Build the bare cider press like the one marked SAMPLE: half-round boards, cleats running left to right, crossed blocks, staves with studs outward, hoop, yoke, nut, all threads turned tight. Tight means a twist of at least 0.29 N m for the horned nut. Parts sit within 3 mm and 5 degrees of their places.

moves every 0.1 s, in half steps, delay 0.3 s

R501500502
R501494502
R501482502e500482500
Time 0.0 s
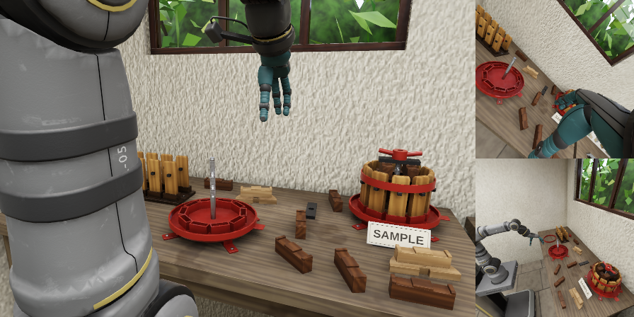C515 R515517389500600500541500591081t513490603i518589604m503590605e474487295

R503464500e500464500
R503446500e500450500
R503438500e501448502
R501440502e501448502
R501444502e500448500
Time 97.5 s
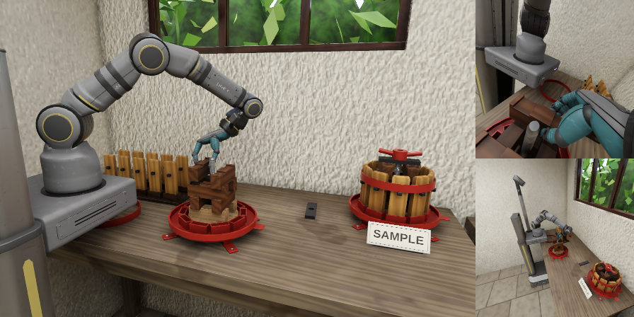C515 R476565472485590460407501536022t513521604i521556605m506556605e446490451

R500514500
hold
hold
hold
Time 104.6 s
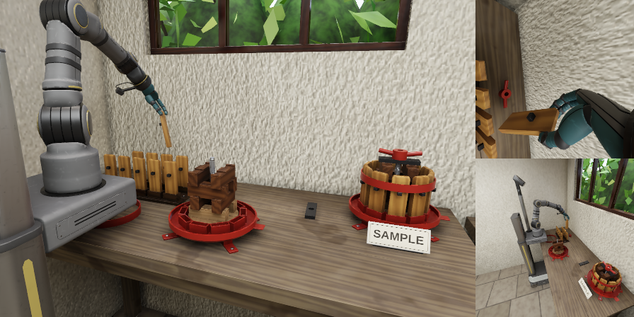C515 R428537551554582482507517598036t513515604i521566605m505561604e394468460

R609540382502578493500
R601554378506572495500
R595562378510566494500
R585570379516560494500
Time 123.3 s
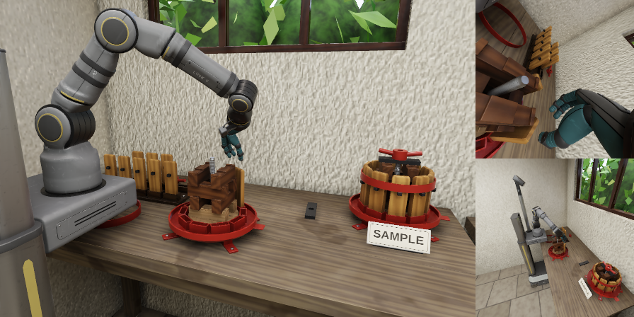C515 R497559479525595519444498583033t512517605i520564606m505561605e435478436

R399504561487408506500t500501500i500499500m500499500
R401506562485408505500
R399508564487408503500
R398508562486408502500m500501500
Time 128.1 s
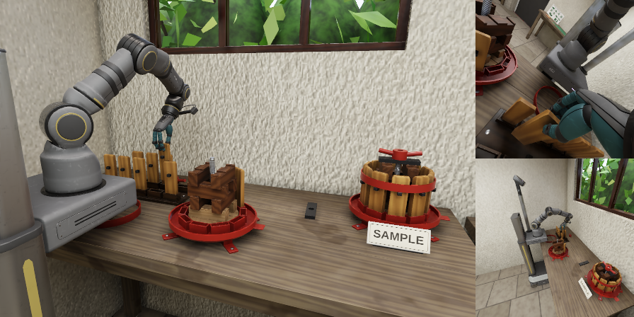C515 R435564525501600501444502417009t512528604i521549605m505550605e431488476

R558492418502596499500
R544496407501594502500
R533498397501594504500
R526500390501594504500
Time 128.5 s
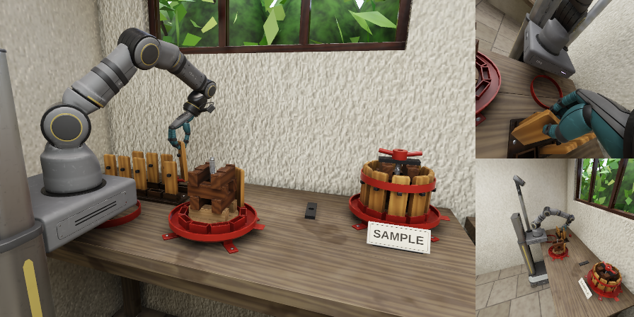C515 R452561516505600501406505465009t512528604i521549605m505550605e436486467

R522502388501592504500
R522506391502584506500
R521510402502572506500
R524514424501550504500
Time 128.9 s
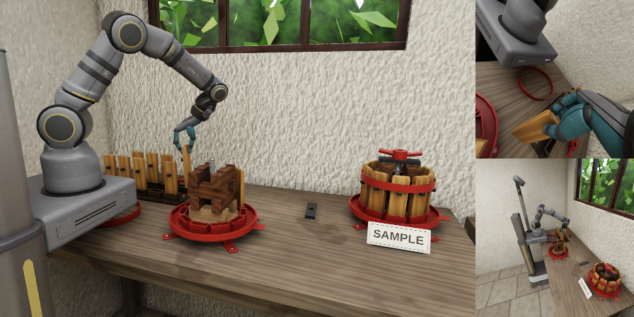C515 R458561498504600499402504522009t512528604i521549605m505550605e432477453

R525516447500530503500
R518512471
R509506487
hold
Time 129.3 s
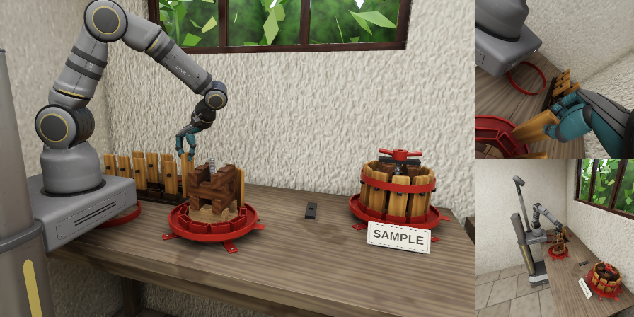C515 R462563482500600500419500559009t512528604i521549605m505550605e425472444

R500498500500500500500
hold
R501500502500502500500
R503502500500504500500
R503504497503508500500
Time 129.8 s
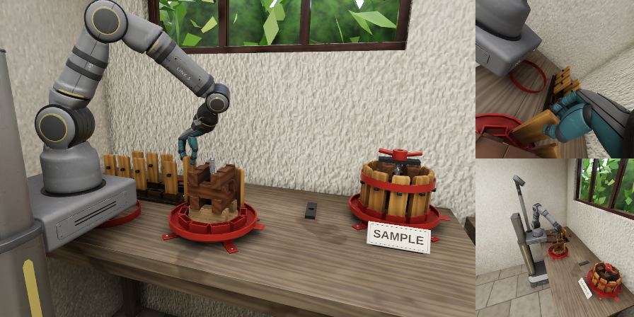C515 R464564479500600500421500561009t512528604i521549605m505550605e426473443

R506506495504510502500
R506506495506510500500
hold
hold
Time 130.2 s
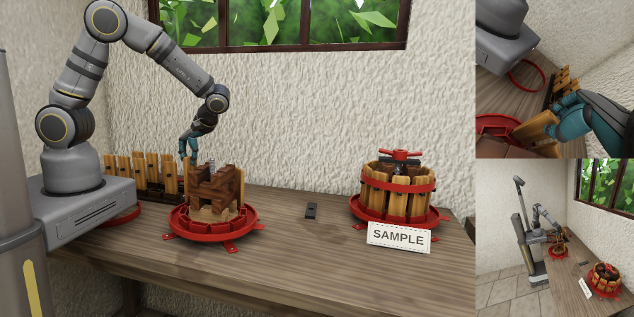C515 R464564479500600501423499564009t512528604i521549605m505550605e426473442

R500500500500502500500
hold
hold
hold
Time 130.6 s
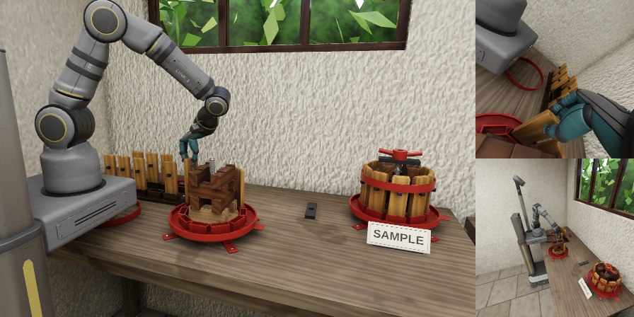C515 R464565478500600503425498566009t512528604i521549605m505550605e427473442

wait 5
R500502500
R500506500501498502500
R500510500
R501512502
R501514502
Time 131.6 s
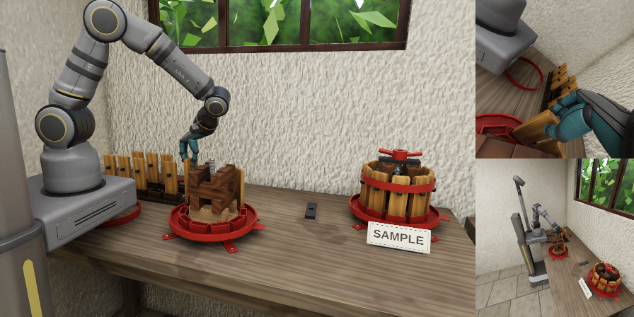C515 R464565478500600503426498567009t512528604i521549605m505550605e426473442

R501514502
R500514500
R498514501
R498514501
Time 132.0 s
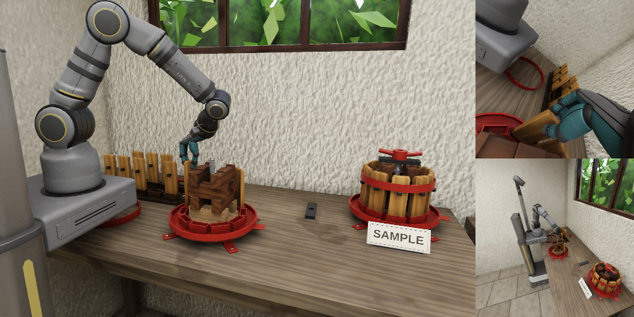C515 R464567478499600503425497566009t512528604i521549605m505550605e428474441

R500514503
R501512502
R500512500
R500512500
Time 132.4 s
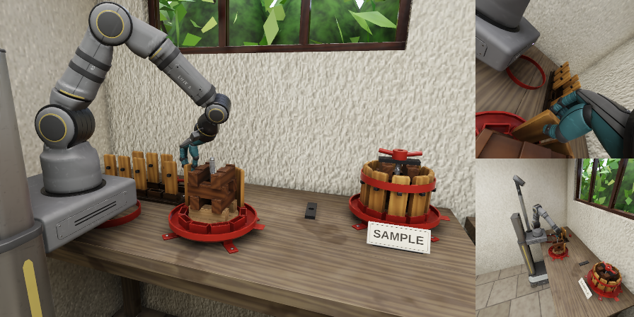C515 R464570478499600503425497566009t512528604i521549605m505550605e429475441

hold
hold
hold
Rt503518493i498490496
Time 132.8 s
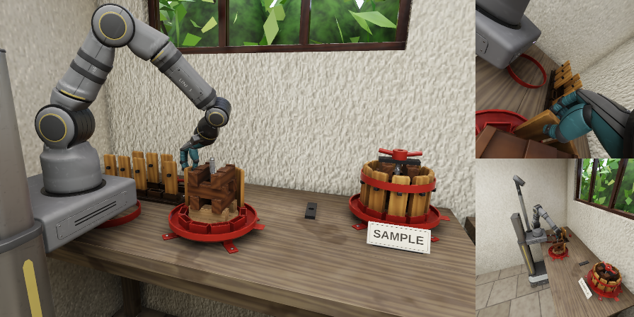C515 R464572478499600503425497566009t512528604i521549605m505550605e431475441

R501498502t501508498i499496499m500497499
Rt500499500i500501500m500501500
Rt500499500
Rt500498500i500502500m500502500
R500494500t500498500i500502500m500502500
R500476500t500496500i500505500m500504500
R498454501t500498500i500503500m500502500
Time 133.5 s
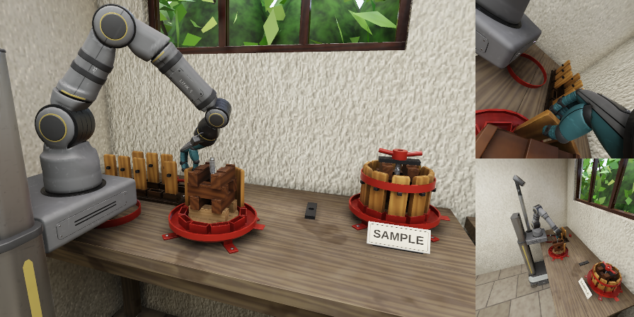C515 R464573478499600503425497566012t512526605i521550606m505551605e431476441

R497438505498496501500t501495500i499507500m500506500
R491436513497490500500
R478450532499472498500
R461470555499454498500
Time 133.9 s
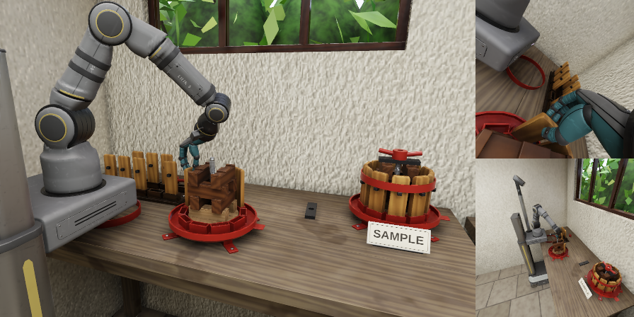C515 R464568478499600503425497566019t512523605i521554606m505554605e429474441

R443488581499432498500
R430498600497416497500
R423502609499406496500
R419506615499404496500
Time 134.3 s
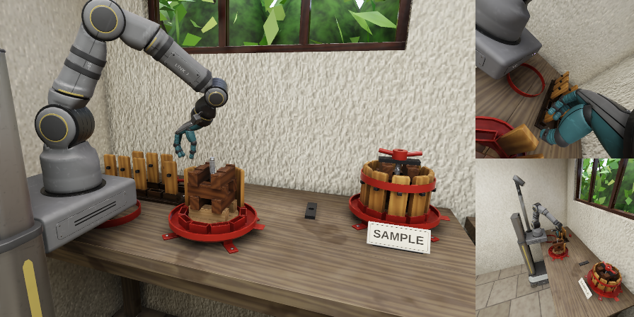C515 R460560484499600502414498551027t513520605i520559606m505559605e424472444

R418508613500402497500
R418510616500402497500
R417510615502402496500
R418512616502404496500
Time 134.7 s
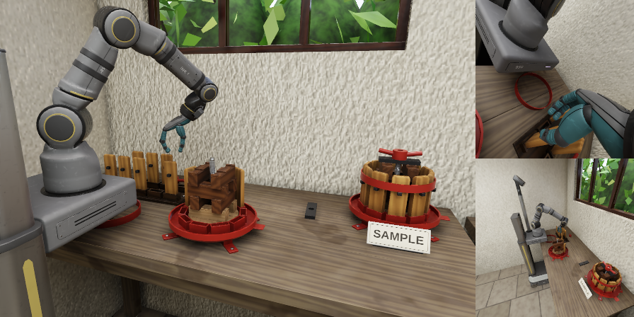C515 R447560503501600501400501498027t513520605i520559606m505559605e428475452

R419512615502404499500
R421514613500404500500
R429518604498412501500
R438522591496426501500
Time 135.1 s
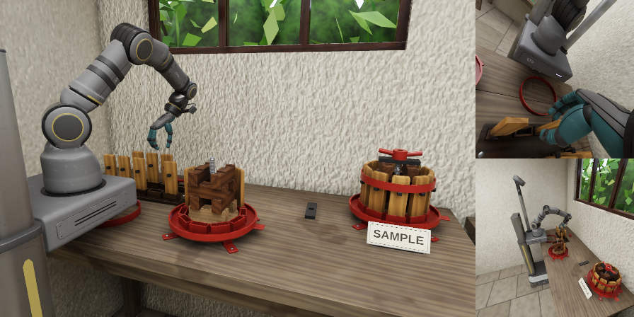C515 R432562523502600502418503442027t513520605i520559606m505559605e431483468

R458530565496448501500
R476532539497468500500
R490526516500486500500
hold
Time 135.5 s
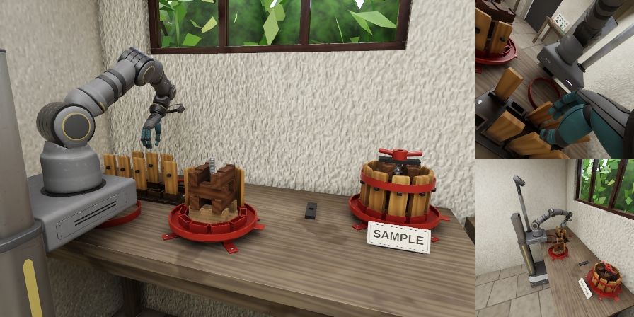C515 R421565539500600501453501412027t513520605i520559606m505559605e427497488

hold
hold
hold
hold
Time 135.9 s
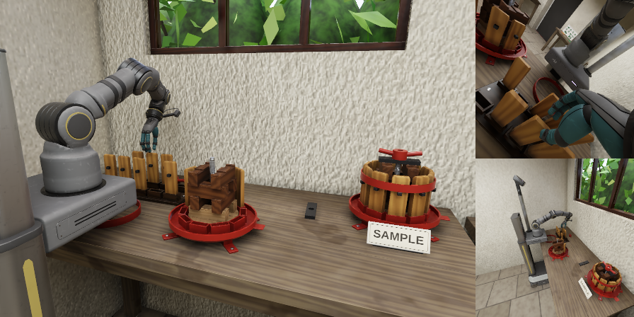C515 R418570544500600500466500406027t513520605i520559606m505559605e423503494

hold
R502498499
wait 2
R503514500
R504532499t500504500i500496500m500497500
R504544499t500506500i500494500m500495500
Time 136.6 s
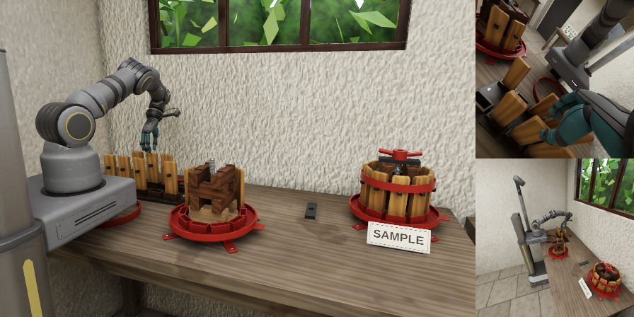C515 R418569544500600500466500406027t513520605i520559606m505559605e423503494

R502544499i500494500m500495500
R500530500t500505500i500494500m500494500
Rt500505500i500494500m500494500
Rt500505500i500494500m500494500
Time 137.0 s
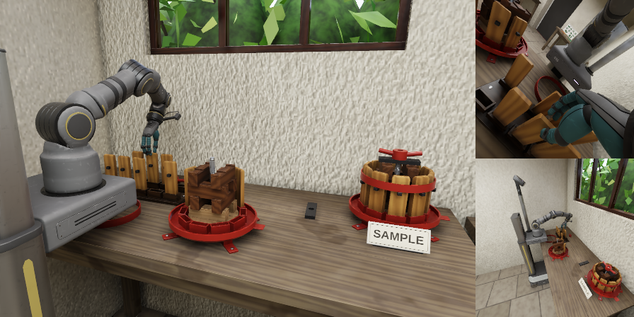C515 R418574544500600500466500406022t513522605i520556606m505557605e423505495

R502500499t500501500i500495500m500494500
Rt500505498i499496498m500498498
Rt501514495i499494497m500495497
Rt502522492i498492496m499493496
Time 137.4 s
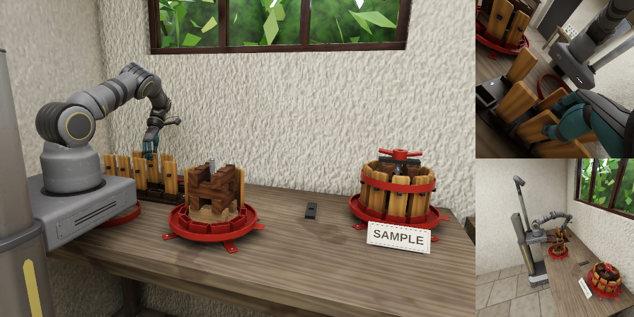C515 R418577544500600500466500406012t513526605i520550606m505551606e424507495

Rt503522492i498491497m499492496
Ri498490496m499491496
R502496499i498489496
R502482499
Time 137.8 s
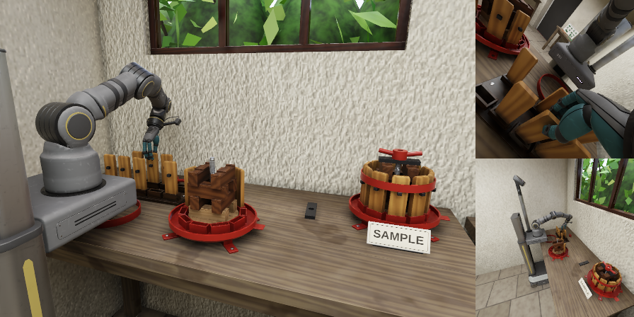C515 R418578544500600500466500406009t513527604i520549605m506550605e424507495

R502466499501502502500
R501454502501504502500
R504450505503508500500
R508458509506514500500
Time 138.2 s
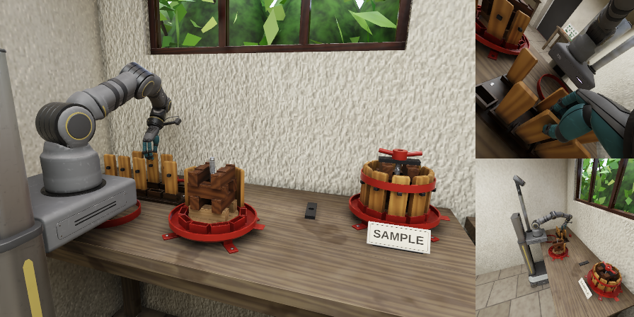C515 R418577544500600500466500406009t513528604i520549606m505550605e424506495

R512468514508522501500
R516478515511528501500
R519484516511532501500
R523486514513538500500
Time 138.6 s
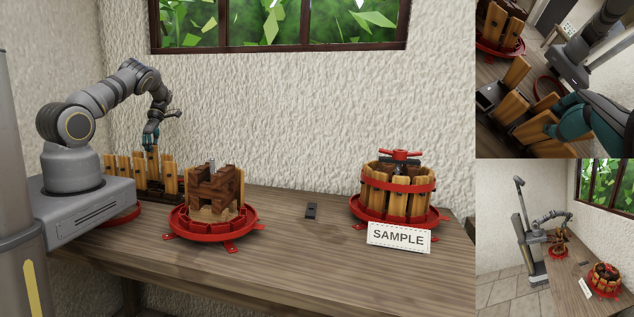C515 R418570544500600501463501407009t513528604i520549606m505550605e424503494

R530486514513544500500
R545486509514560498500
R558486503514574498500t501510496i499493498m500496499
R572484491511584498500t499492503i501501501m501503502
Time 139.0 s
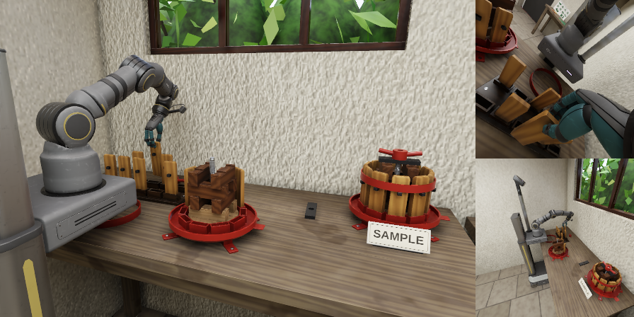C515 R421566548501600508446507416002t513533603i520546605m505547604e426501491

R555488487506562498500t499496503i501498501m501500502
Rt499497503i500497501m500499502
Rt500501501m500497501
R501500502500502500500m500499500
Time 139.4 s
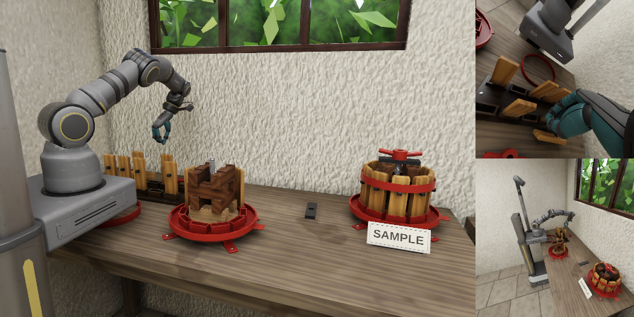C515 R429564549506599515421514440000t513539601i520544604m505543603e431496484

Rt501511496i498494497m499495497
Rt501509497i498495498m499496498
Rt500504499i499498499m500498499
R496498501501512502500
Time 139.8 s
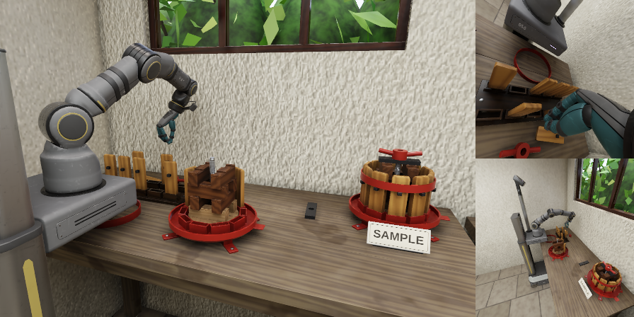C515 R434563548510598515410515458000t513534605i520543606m506543605e433494481

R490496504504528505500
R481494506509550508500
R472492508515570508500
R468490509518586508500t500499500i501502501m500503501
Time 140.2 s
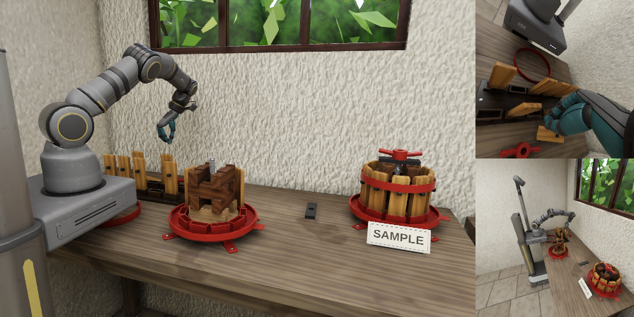C515 R434563548510598515410515460000t512536604i520542605m505542605e433494481

R464490510521592506500t500485501i502516502m500517502
R461490510522594504500t500472501i502528501m500526501
R459490511523594502500t500471500i501525500m500527500
R456490514523592499500i498516498m500519499
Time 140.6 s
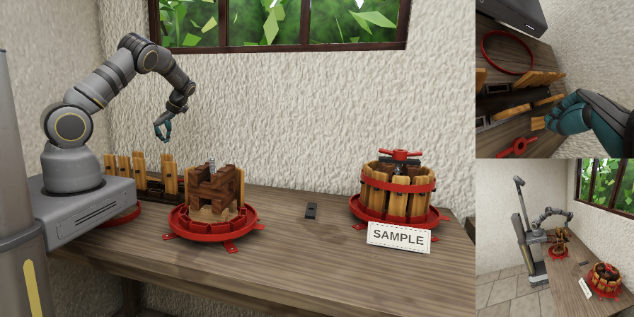C515 R430562549512598518401512497000t513535604i520543606m506543605e432487473

R455490515520588496500i498511498
R453488516516570494500i499506498
R453488516512548495500
R465490514506526498500
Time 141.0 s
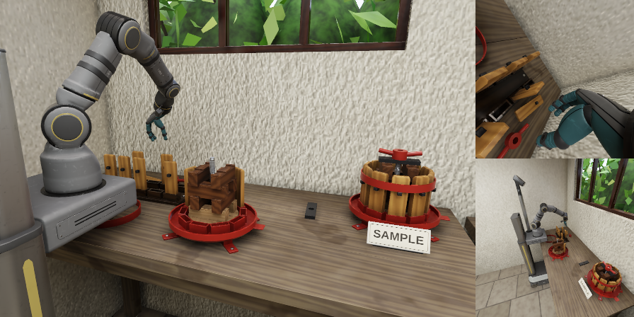C515 R423560552522595521415508552049t512508605i521568607m506571606e423475463

R481494509i500501500
hold
hold
hold
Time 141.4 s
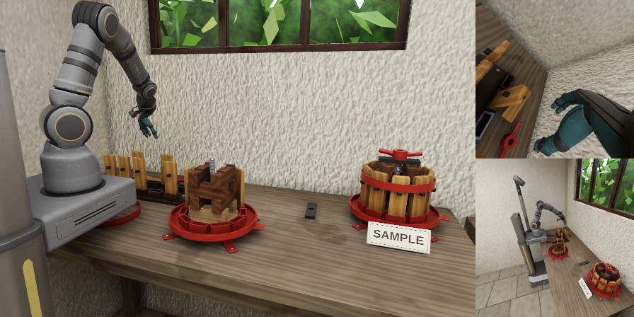C515 R416558554531593520437505577057t512504605i520574605m506574606e412470461

B502500500
B512502500
R501500502 B526504500
B537506500
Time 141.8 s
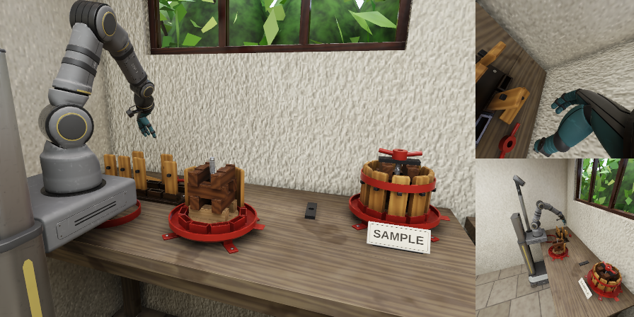C515 R415558554532593519439505579058t512504605i520575605m506574606e411470461

B537506500
B525504500
hold
hold
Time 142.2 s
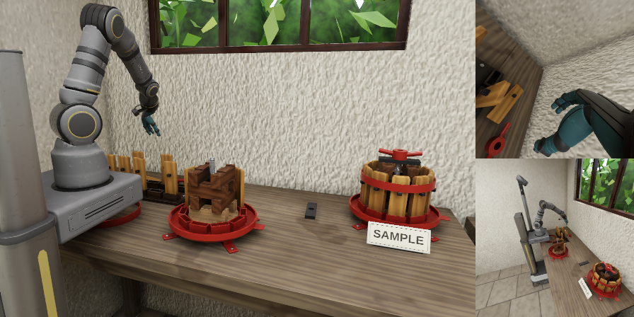C515 R417558565532593519439505579058t512504605i520575605m506574606e413470470

hold
hold
hold
hold
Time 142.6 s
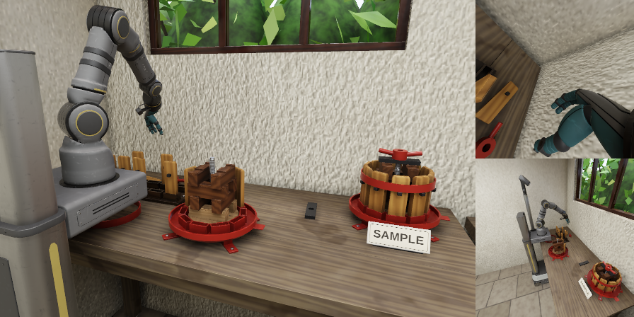C515 R418558569532593519439505579058t512504605i520575605m506574606e414470476

hold
R490514506496510498500
R479528513489522496500
R470536518485536495500
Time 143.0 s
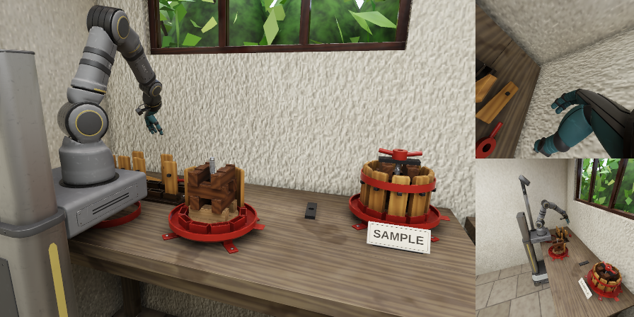C515 R418558569532593519439505579058t512504605i520575605m506574606e414470476

R470534518485546492500e428510549
R472532519485554489500e423516548
R470540518491562489500
R469550516500568487500
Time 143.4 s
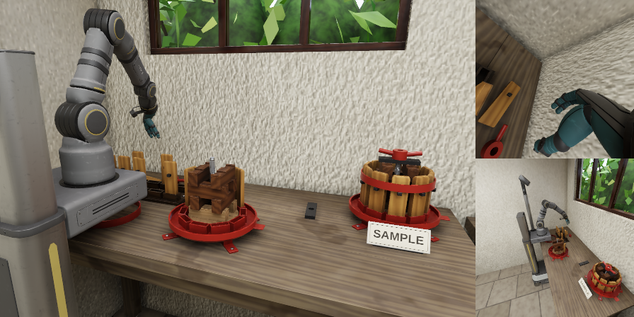C515 R415563571535593508450511586058t512504605i520575605m506574606e410471480

R465560514507572483500
R464568513514574480500
R462572514517574474500
R462578511519574470500
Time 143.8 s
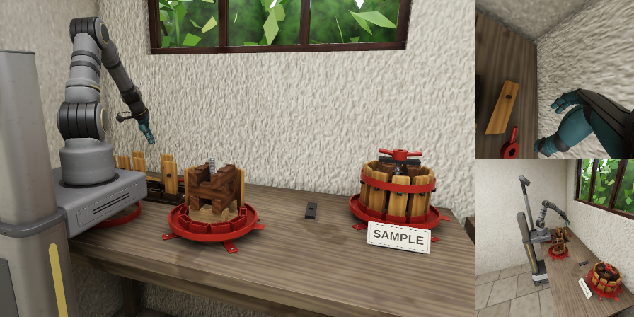C515 R410570573541591489485518597058t512504605i520575605m506574606e395475489

R462582511517570467500
R465588509512564468500
R471586506508552472500
R481578503506536482500
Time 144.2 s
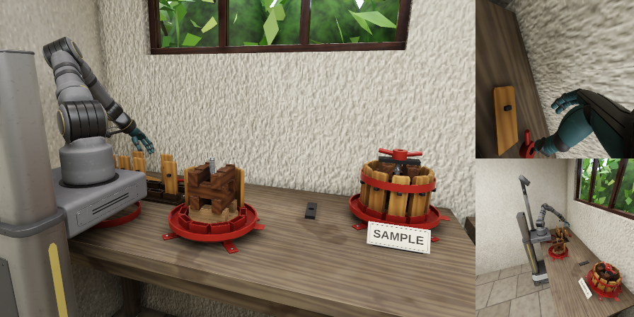C515 R404581575546586480525509596058t512504605i520575605m506574606e371489497

R492560499502520490500
R499534498
hold
hold
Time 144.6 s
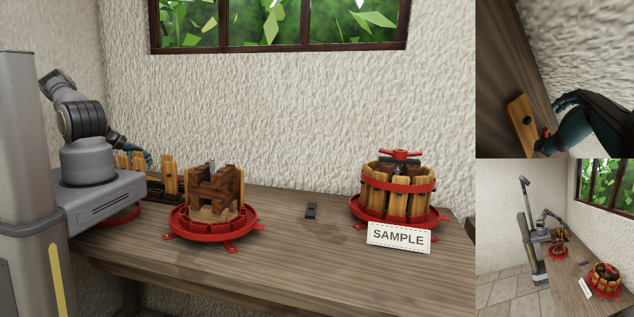C515 R399595576552580468556497583058t512504605i520575605m506574606e360511504

hold
R502508499497500503500
R503516500495500504500
R503524500
R504526502497500503500t500502500i500497500m499497500
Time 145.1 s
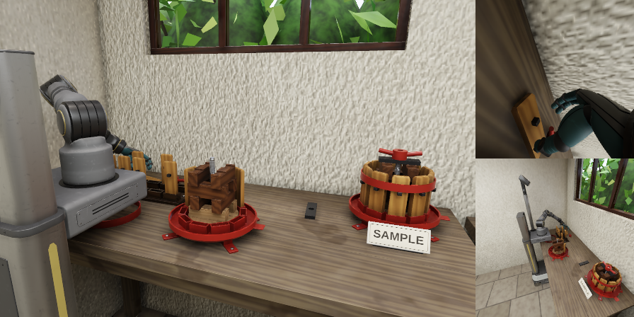C515 R398600576552579467559496581058t512504605i520575605m506574606e359516506

R503534500t500504500i500495500m499495500
R503536500498500501500
R502528499t500504500i500495500m500495500
R500514500t500504500i500495500m500495500
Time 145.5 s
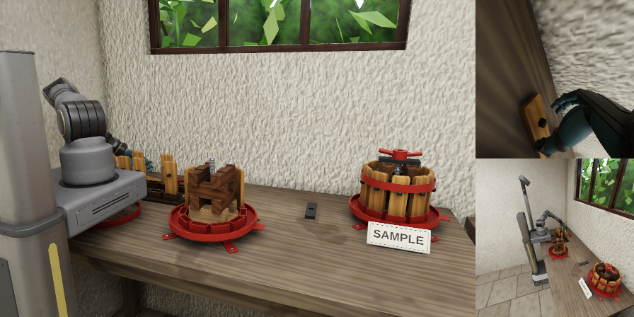C515 R398604576550579465559499581056t512505605i520573605m505573606e360518507

Rt500504500i500495500m500495500
Rt500504500i500495500m500494500
Rt500504500i500495500m500494500
Rt500499500i500495500m500499500
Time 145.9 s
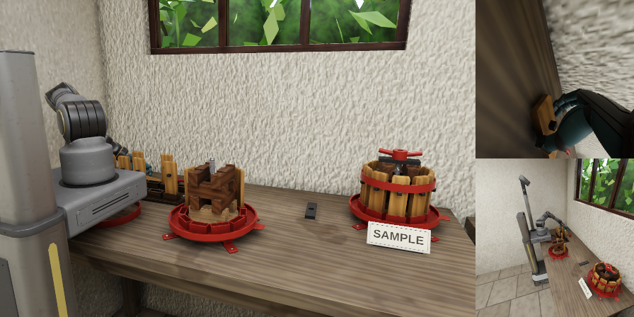C515 R399608576550579464559499581047t513509605i520569605m505568606e361521508

Ri500495500
Rt500501500i500499500m500498499
Rt501511499i500497499m500494498
Rt501520497i500493499m500490497
Rt502524495i499490498m500489497
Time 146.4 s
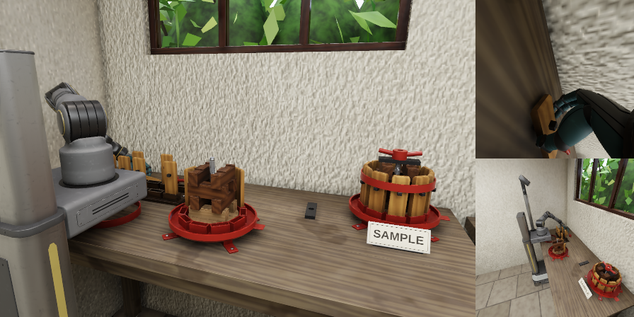C515 R398608576550579464559499581043t512509605i520564606m505564606e361521508

Ri499490498m500489497
Rt502523495i499488498m500489497
hold
hold
R503480500
